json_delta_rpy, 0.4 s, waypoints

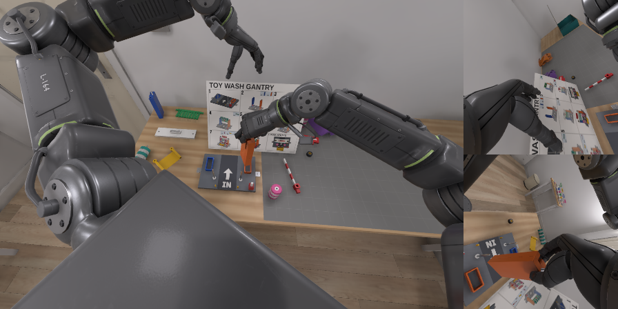R 383 178 260, 26 32 -91, -78 63 0, 17, tips 13 23 104, 19 53 105, 6 53 105, -9 35 47, -18 35 43. L 501 279 373, 0 0 -100, -82 57 0, 81, tips 13 10 103, 18 -89 104, 3 -90 105, -11 -90 102, -24 -88 86. Base. Head 36 56. Camera 111 44 621, 45 32 -83, 58 -81 0

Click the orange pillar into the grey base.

{"right": {"position": {"x": 38.0, "y": 4.0, "z": -75.8}, "rotation": {"roll": 0.3, "pitch": -0.3, "yaw": -18.8}, "grip": 0.02, "thumb": {"thumb_x": 1.8, "thumb_y": 20.8, "thumb_z": -7.6}, "index": {"index_x": -1.6, "index_y": -11.7, "index_z": -3.9}, "middle": {"middle_x": -0.6, "middle_y": -9.0, "middle_z": -4.0}, "ring": {"ring_x": -0.2, "ring_y": 0.2, "ring_z": -0.2}, "little": {"little_x": 0.3, "little_y": 0.0, "little_z": 0.0}}, "left": {"position": {"x": -0.1, "y": -0.1, "z": 0.3}}, "base": {"forward": -0.1, "left": 0.2, "turn_left": 0.0}}
